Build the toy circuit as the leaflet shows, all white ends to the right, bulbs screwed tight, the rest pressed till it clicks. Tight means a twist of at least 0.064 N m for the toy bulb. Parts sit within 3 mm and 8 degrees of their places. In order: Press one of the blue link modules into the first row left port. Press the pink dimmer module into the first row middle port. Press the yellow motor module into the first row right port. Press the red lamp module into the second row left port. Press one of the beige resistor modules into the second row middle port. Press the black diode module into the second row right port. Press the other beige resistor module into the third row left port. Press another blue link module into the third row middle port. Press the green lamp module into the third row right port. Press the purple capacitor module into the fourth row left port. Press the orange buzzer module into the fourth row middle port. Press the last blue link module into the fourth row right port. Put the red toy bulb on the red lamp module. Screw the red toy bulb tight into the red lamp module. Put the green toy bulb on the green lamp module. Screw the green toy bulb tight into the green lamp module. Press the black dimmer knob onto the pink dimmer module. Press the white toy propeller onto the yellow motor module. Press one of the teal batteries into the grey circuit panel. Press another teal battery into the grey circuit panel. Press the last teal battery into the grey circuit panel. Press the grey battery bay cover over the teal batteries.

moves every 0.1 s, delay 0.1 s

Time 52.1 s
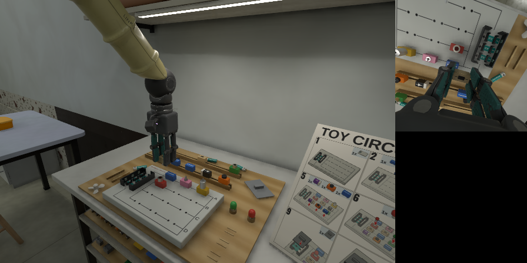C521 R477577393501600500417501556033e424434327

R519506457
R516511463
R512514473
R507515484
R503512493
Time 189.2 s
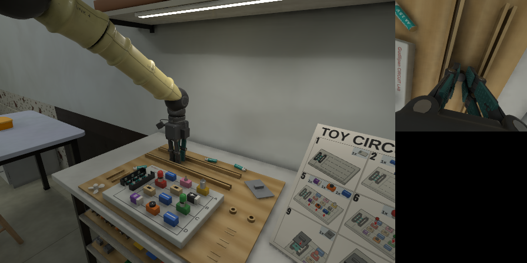C521 R483596430499600499557501582016e423472350

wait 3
R499498500
R499496500
R500490498500498500500
R501482494500496500500
R503476485500491500500
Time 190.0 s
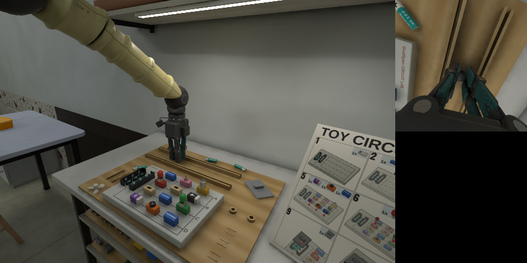C521 R483593430500600499555501583016e423470349

R505473472500484500500
R507475462500477500500e506461479
R508481458500473500500e510462476
R508487457499472500500e517465474
R509491455499472500500
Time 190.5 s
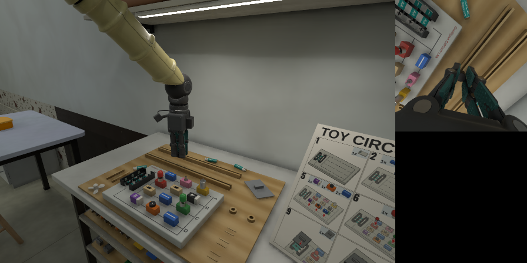C521 R487581412500600500520500598016e427451339

R509494453499472500500
R509496453499471500500
R509498457499474500500
R507501465499479500500
R504502476499485500500
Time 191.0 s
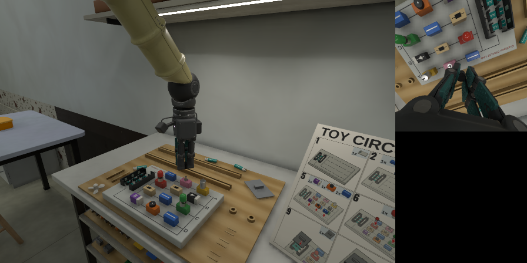C521 R493579388500600500469500595016e440435323

R502502487499491500500
R501502493499496500500
hold
hold
R499500500500500500500
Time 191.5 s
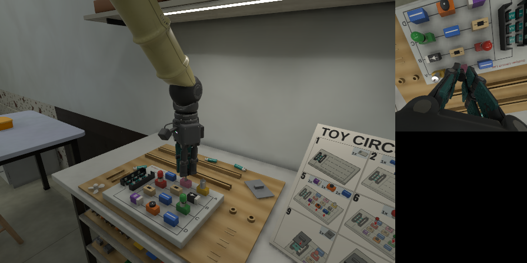C521 R494580383500600498457501590016e445433319

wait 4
R499501500
R499503500
R499505500
R499505500
R500505499
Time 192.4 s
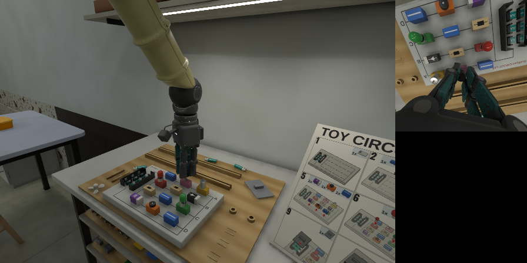C521 R494581383500600498457501590015e445434319

R500506499
R500506500
R500505500
R500503500
R500504500
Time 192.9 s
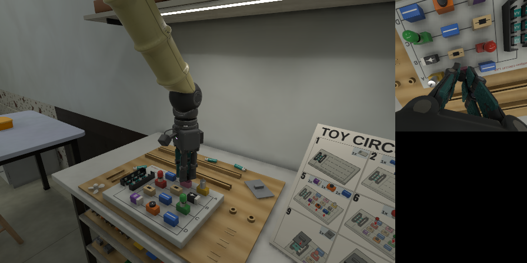C521 R494584383500600498457501590015e446435321

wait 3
R500502500
R500500500
R500499500
R500498500
hold
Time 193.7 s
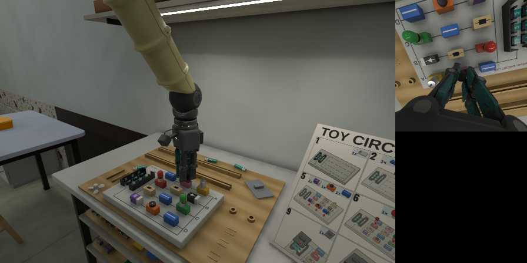C521 R494584383500600498457501590015e446435321

hold
R500499500501500500514
R500500500501500500511
hold
hold
hold
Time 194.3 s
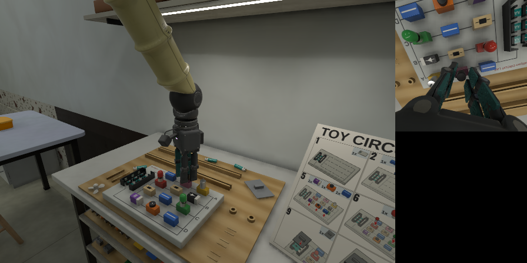C521 R494584383500600499457501590027e447435320

R499499499
R499497499
R500494500
R500491500
R498488500
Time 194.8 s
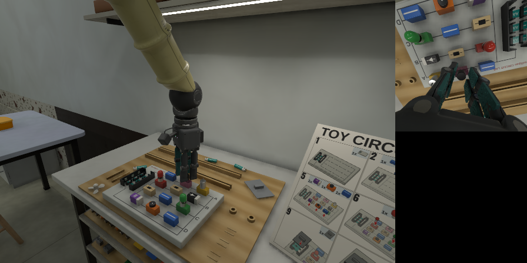C521 R494583383500600499457501590027e446434320

R491482500
R482478502500500500523
R465482503
R451491504
R446499505
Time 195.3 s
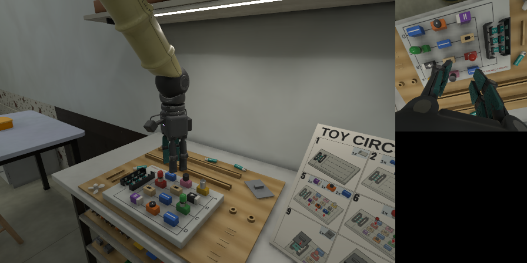C521 R483574383500600499457500590050e439428316

R445505505
R446508504
R446510504
R446512504
R446514504
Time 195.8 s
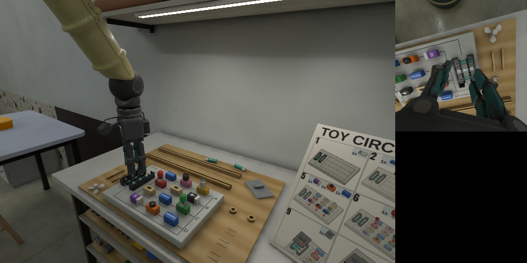C521 R453578384500600499457501590050e419425319

R447516505500499500500
R449517504
R459516503
R470514502
R481511501
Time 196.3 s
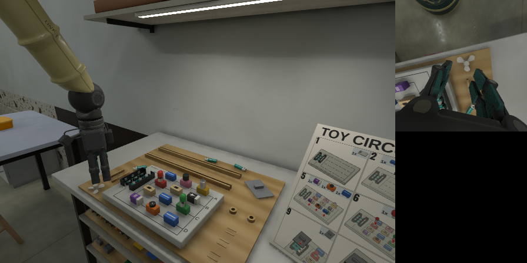C521 R427587385501600499457501590050e402428324

R490508501
R496505500
R499502500
hold
hold
